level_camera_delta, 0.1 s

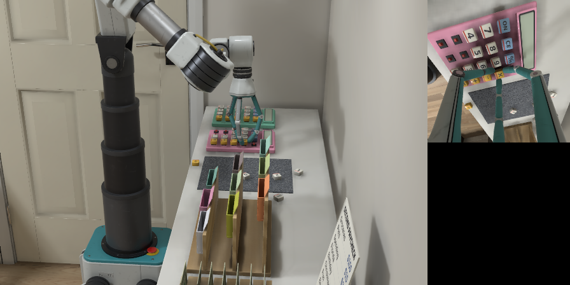R 92 817 1827, 3 99 -14, 65 -12 -75, 22, tips 0 -17 199, 15 8 199, -15 10 199. Base. Camera 853, 0 41 91, 100 0 0

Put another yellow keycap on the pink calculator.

R500501500500500500501t500499500i501500500m499501500 B500500500
